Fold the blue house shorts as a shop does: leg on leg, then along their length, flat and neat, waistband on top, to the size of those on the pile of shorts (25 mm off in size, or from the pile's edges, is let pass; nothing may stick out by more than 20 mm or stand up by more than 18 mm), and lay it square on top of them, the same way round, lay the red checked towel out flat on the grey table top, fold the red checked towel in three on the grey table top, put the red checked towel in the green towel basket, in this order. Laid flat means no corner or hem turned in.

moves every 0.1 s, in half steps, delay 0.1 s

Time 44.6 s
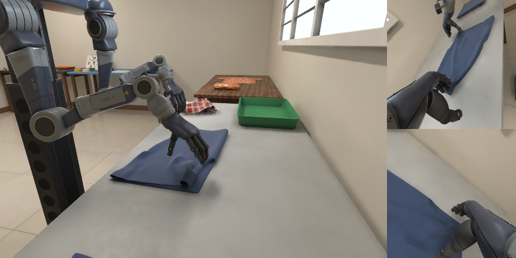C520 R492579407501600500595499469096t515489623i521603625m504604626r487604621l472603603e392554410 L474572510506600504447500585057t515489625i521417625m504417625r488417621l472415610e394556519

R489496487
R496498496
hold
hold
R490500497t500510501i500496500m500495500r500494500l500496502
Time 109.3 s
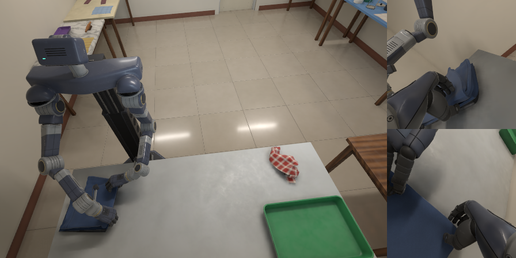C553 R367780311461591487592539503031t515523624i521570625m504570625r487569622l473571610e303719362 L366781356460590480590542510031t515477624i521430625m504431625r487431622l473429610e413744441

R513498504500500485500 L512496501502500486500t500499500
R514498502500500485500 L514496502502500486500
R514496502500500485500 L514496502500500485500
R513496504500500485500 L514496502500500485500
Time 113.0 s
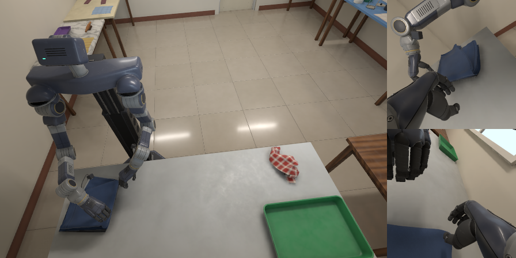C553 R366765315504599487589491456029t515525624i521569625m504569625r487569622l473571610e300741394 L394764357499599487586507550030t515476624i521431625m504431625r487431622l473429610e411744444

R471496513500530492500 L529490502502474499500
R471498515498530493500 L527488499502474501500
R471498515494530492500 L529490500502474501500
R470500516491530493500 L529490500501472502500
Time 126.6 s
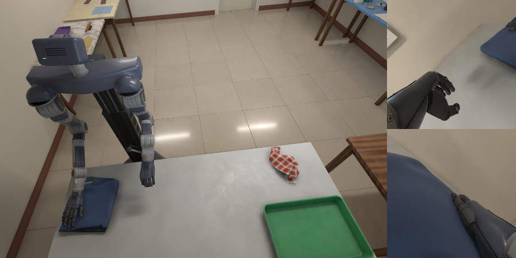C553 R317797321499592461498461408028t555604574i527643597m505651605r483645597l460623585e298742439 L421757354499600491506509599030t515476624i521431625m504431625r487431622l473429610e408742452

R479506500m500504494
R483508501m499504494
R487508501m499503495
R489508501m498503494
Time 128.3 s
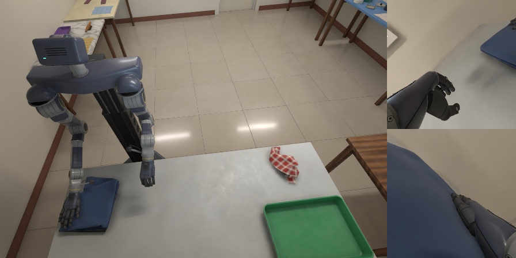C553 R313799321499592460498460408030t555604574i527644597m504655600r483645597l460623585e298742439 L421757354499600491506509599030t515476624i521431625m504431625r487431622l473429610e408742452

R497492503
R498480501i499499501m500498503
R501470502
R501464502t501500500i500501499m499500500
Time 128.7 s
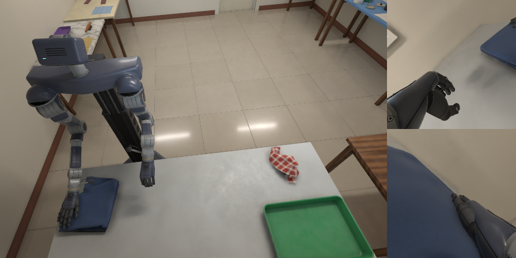C553 R312795321498592461498461408029t554604575i526642598m505653603r483645597l460623585e296741440 L421757354499600491506509599030t515476624i521431625m504431625r487431622l473429610e408742452

R502464501t501500499
R504464501t501500499i501501499
R502466507m500500499
R501470513
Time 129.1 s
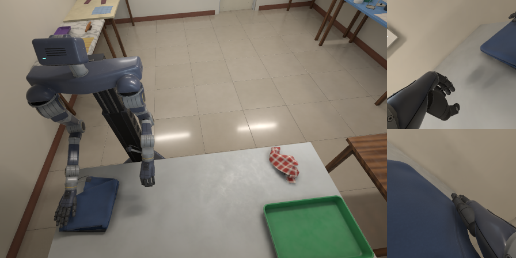C553 R312787322498592461498461408028t555604575i527643597m504651605r483645597l460623585e294740441 L421757354499600491506509599030t515476624i521431625m504431625r487431622l473429610e408742452

R502472521t501500500m500499500
R504472530m500504495e479486523
R504474537e477484529
R507476541
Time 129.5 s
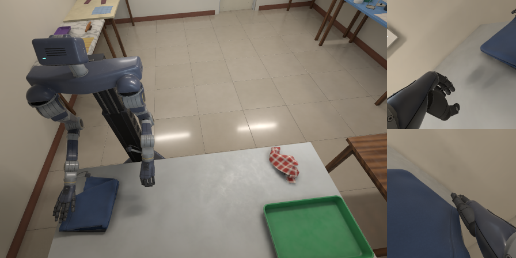C553 R313781327499592461498461408028t556604575i527643597m504650607r483645597l460623585e290738446 L421757354499600491506509599030t515476624i521431625m504431625r487431622l473429610e408742452

R508480546
R509482548m500503496
R507488548m500499500
R506492545
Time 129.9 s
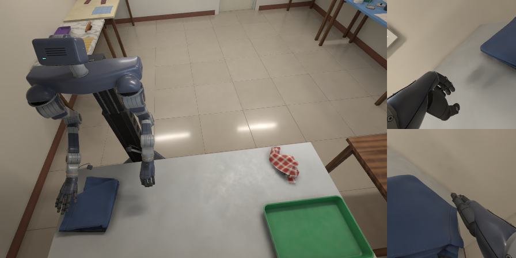C553 R315777338498592461498461408028t556604575i527643597m504650606r483645597l460623585e288733455 L421757354499600491506509599030t515476624i521431625m504431625r487431622l473429610e408742452

R507494541m500503495
R507496535
R503498520
hold
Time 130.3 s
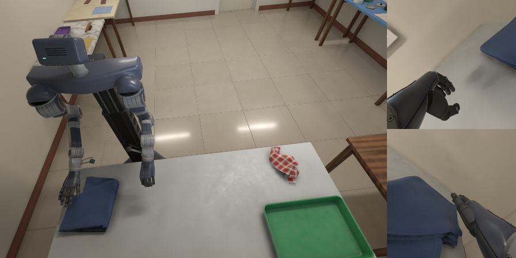C553 R316776345498592461498461408028t556604575i527643597m504650606r483645597l460623585e288729461 L421757354499600491506509599030t515476624i521431625m504431625r487431622l473429610e408742452

hold
hold
R499500502m500499500
Rm500503496 B498500500
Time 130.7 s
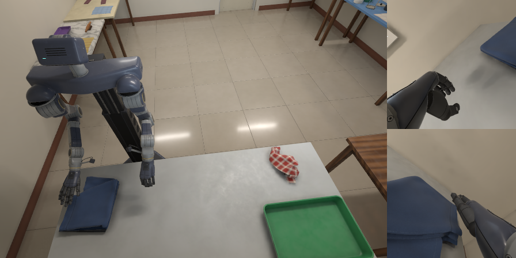C553 R316776345499592461498461408028t556604575i527643597m504650607r483645597l460623585e288729461 L421757354499600491506509599030t515476624i521431625m504431625r487431622l473429610e408742452

B489500500
B474500500
R500496508498500499500 B462500500
B460500500
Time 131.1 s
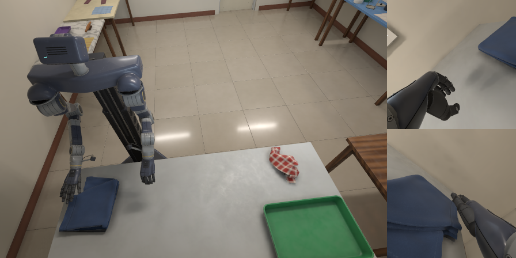C553 R315777354499592461498461408028t556604575i527643597m504650607r483645597l460623585e287728472 L420757363499600491506509599030t515475624i521431625m504431625r487431622l473429610e407742462

B468500501
B484500501
hold
hold
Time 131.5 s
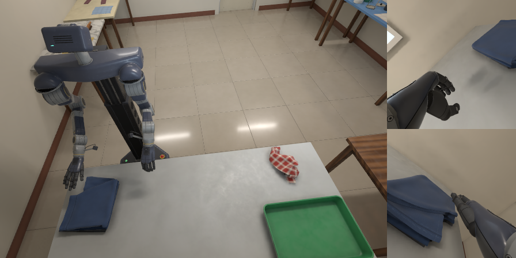C553 R314776365499592460498460408028t556604575i527643597m504650606r483645597l460623585e286729480 L419756374499600490506510599030t515476624i521431625m504431625r487431622l473429610e406742470

hold
hold
hold
hold
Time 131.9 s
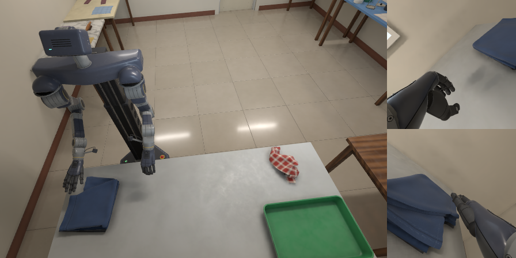C553 R314776363499592461498461408028t556604575i527643597m504650606r483645597l460623585e286729479 L419757373499600491506509599030t515476624i521431625m504431625r487431622l473429610e406742470

hold
hold
hold
R501504496
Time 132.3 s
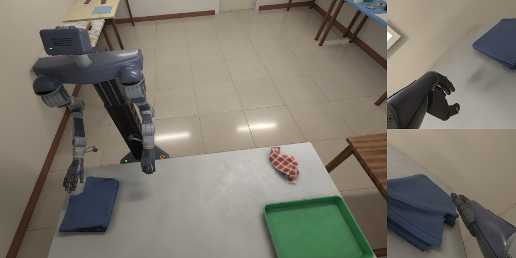C553 R314777363499592461498461408028t556604575i527643597m504650606r483645597l460623585e286729479 L419757373499600491506509599030t515475624i521431625m504431625r487431622l473429610e406742470

R500508494498500499500
R500510492
R501512490498498499500
R502516486
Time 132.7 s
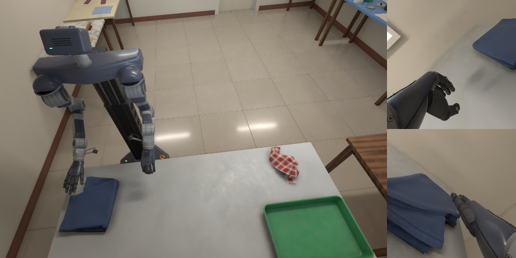C553 R314779361499591460499460409028t556604575i527643597m504650606r483645597l460623585e287730478 L419757373499600491506509599030t515475624i521431625m504431625r487431622l473429610e406742470

R502518486496498501500
R499520487
R501522488
R499524489496498499500
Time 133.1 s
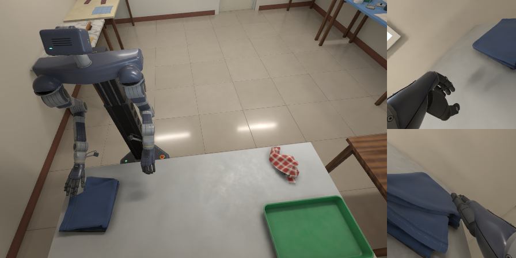C553 R315784357499591458499458409028t556604575i527643597m504650606r483645597l460623585e290733475 L419757373499600491506509599030t515475624i521431625m504431625r487431622l473429610e406742470

R499524489
R500526492496498499500
R500526494
R498526493498500501500
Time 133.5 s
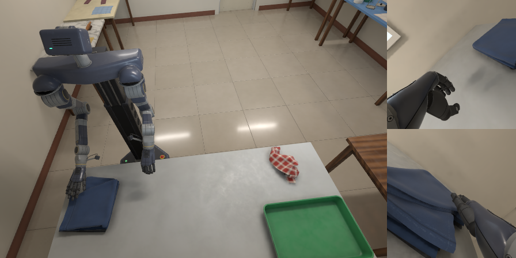C553 R314789355501590456501456410028t556604575i527643597m504650606r483645597l460623585e296734474 L419757373499600491506509599030t515475624i521431625m504431625r487431622l473429610e406742470

R497526495
R495528496498500499500
R492526498
R492526498
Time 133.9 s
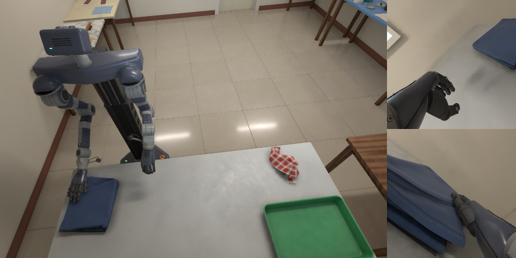C553 R313796354500589454501454411028t556604575i527643597m504650606r483645597l460623585e305736473 L419757373499600491506509599030t515475624i521431625m504431625r487431622l473429610e406742470

R492524498
R492522500
R492520500m500500499
Rt499500500m499500499
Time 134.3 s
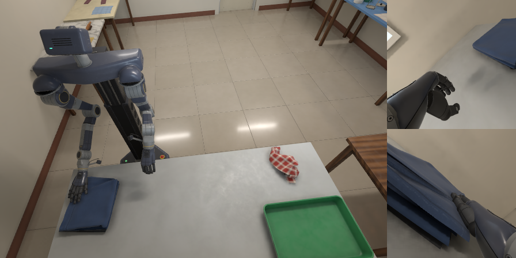C553 R312799353501588453501453412029t557604574i527644597m505652604r483645597l460623585e313737471 L420757373499600491506509599030t515475624i521431625m504431625r487431622l473429610e406742470

R495512503m499500498
Rm498501497
Rt498500501m498501497
Rm497501496
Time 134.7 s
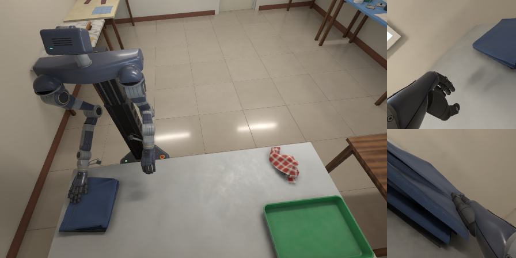C553 R312800353501588453502453412029t556604573i527644597m506652604r483645597l460623585e314737470 L420757373499600491506509599030t515475624i521431625m504431625r487431622l473429610e406742470

Rm497502495
Rm497503492
Rt498500502
Ri499499501m501500501
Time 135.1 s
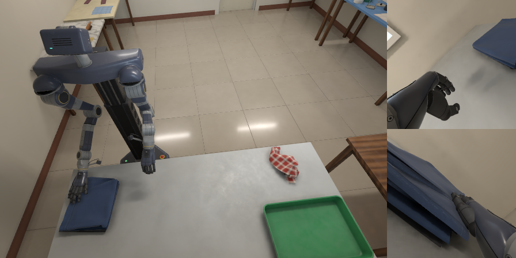C553 R312800353501588453501453412031t556604573i527644596m503656596r483645597l460623585e313737470 L420757373499600491506509599030t515475624i521431625m504431625r487431622l473429610e406742470

Rm502498504r499500501
Ri499498501m502498505
Rt498499503m501497504
Rm500498503
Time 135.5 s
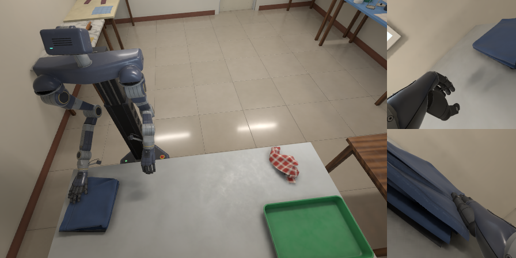C553 R312800353501588453501453412029t556604574i526643596m504654600r482646597l460623585e314737470 L420757373499600491506509599030t515475624i521431625m504431625r487431622l473429610e406742470

Rm500499502r500499501
Rt497499503i500499502
Ri500498502
Ri501499502r500499500
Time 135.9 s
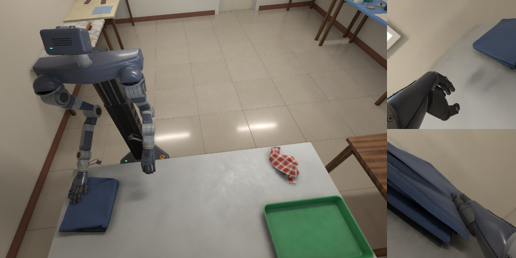C553 R312800353501588453501453412030t556604574i526643597m504654601r482645597l460623585e314737470 L420757373499600491506509599030t515475624i521431625m504431625r487431622l473429610e406742470

Rt497500502
hold
hold
Rm500499501
R495508503r501499501
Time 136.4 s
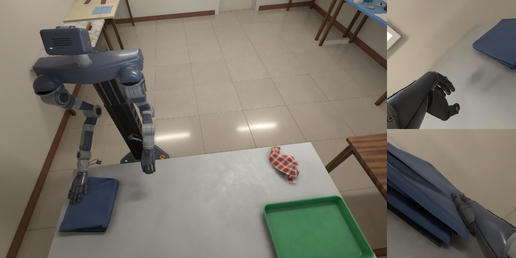C553 R312800353501588453501453412029t556604574i527643597m504654602r482645597l460623585e314737470 L420757373499600491506509599030t515475624i521431625m504431625r487431622l473429610e406742470

R495500505
R495488503
R498476501r500500501
R499468502i500501500r500501500
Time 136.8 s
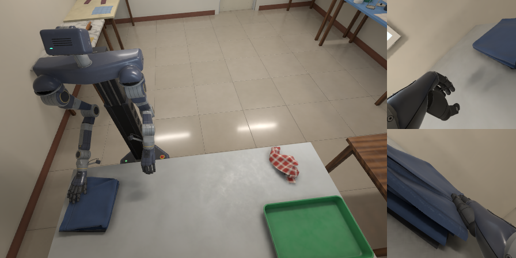C553 R311797353500589454501454411029t554604576i527642598m504653602r483644598l460623585e305736472 L420757373499600491506509599030t515475624i521431625m504431625r487431622l473429610e406742470

R499468502t501500499e429494500
R502474501t502500498i500501499m500501500
R504482501
R507492504
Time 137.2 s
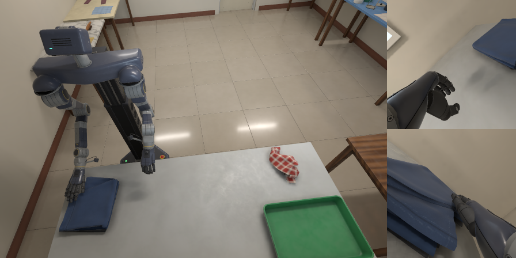C553 R312791353501589455501455411030t555604575i527644597m504654602r483645597l460623585e294735472 L419757373499600491506509599030t515475624i521431625m504431625r487431622l473429610e406742470

R516496509m500500499
R526498512m500501498
R537498517m500500499
R546498521
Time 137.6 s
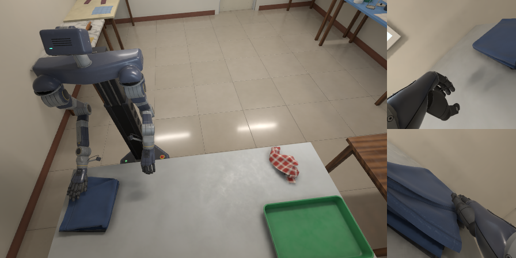C553 R317791355500589454501454411030t555604574i527644597m504654601r483645597l460623585e298735474 L419757373499600491506509599030t515475624i521431625m504431625r487431622l473429610e406742470

R549498525m500499501e512494510
R554498524e502496507
R554498524
R548500522
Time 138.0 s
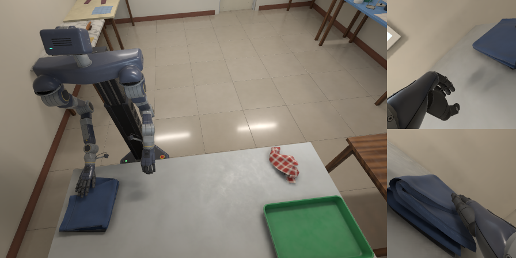C553 R329790360500589454501454411030t555604574i527644597m504653602r483645597l460623585e299734476 L419757373499600491506509599030t515475624i521431625m504431625r487431622l473429610e406742470

R540500520
R533500516
R522502510
R511504505
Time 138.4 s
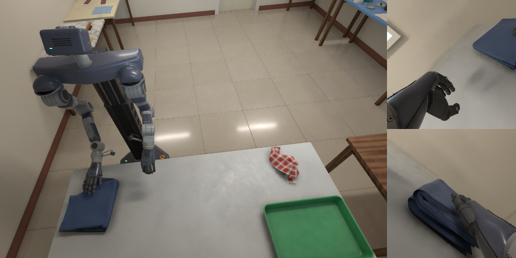C553 R336791364500589454501454411030t555604574i527644597m504653602r483645597l460623585e299734476 L419757373499600491506509599030t515475624i521431625m504431625r487431622l473429610e406742470

R503510503
R499520502
R498528501
R499530502
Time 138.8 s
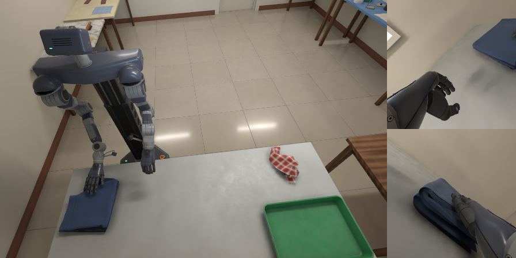C553 R337795364500589454501454411030t555604574i527644597m504653602r483645597l460623585e298735474 L419757373499600491506509599030t515476624i521431625m504431625r487431622l473429610e406742470

R499530502
R500524500
R500514500
Rr499499500
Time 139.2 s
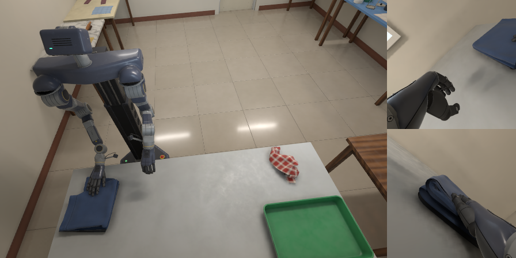C553 R337799364500589454501454411030t555604574i527644596m504654601r483646597l460623585e297736472 L419757373499600491506509599030t515475624i521431625m504431625r487431622l473429610e406742470

hold
Ri499499501r499499501
Ri499498501m500499501
Rm500499502
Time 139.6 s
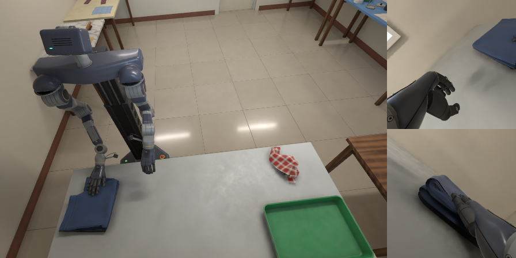C553 R337799364501588453501453412030t555604574i527644596m504654601r482646596l460623585e297736472 L419757373499600491506509599030t515475624i521431625m504431625r487431622l473429610e406742470

Rt501500501
Ri500499502r500498502
Rl500499501
hold
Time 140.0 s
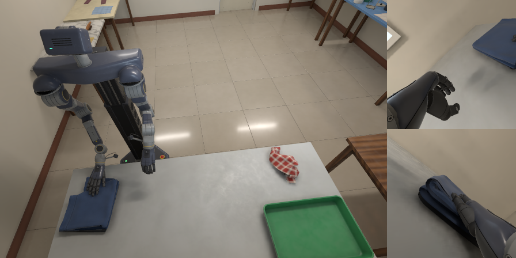C553 R337799364501588453501453412030t555604574i526644596m504654602r482645597l460623585e297736472 L419757373499600491506509599030t515475624i521431625m504431625r487431622l473429610e406742470

Ri500498502
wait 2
R499496504m500498501
R499486504
R499478502
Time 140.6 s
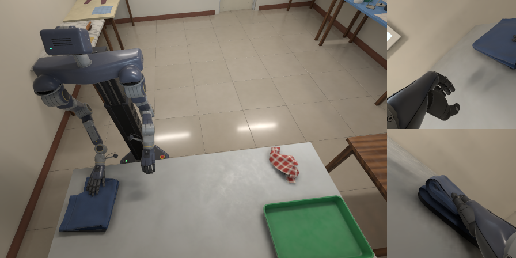C553 R337798364500589454501454411029t556604574i527643597m504653603r482644598l460622585e297736473 L419757373499600491506509599030t515475624i521431625m504431625r487431622l473429610e406742470

R499472502i501500500m500501500r500501500l500501500
R499470502i500501499m500501499r500501499
R499474502m500501499
R502484501r500501498l500500499
